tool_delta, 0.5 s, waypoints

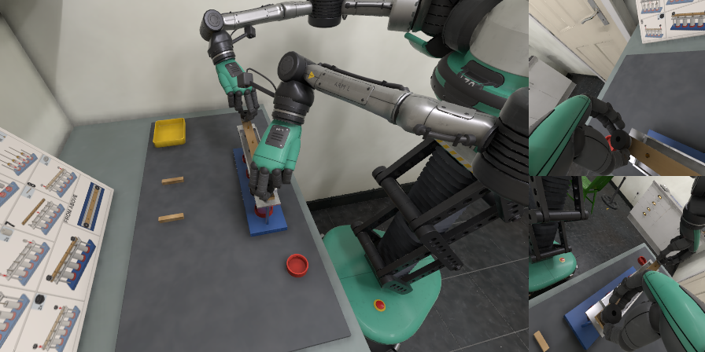R -56 388 632, 0 100 0, 59 0 -81, 28, tips 15 26 124, 24 69 125, 6 69 125, -10 43 56, -22 42 51. L 3 389 358, -1 100 1, 42 -1 91, 28, tips 13 -24 125, 24 -67 126, 6 -66 126, -10 -42 56, -22 -41 51. Base. Camera 551, 0 71 70, 100 0 0

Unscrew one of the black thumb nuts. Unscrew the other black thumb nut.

R502500500500500618509t500494500i500503500m500503500r500497507l501498506 L499500499500500617510t501505500i500495500m500493500r500502508l501502506 B500500500
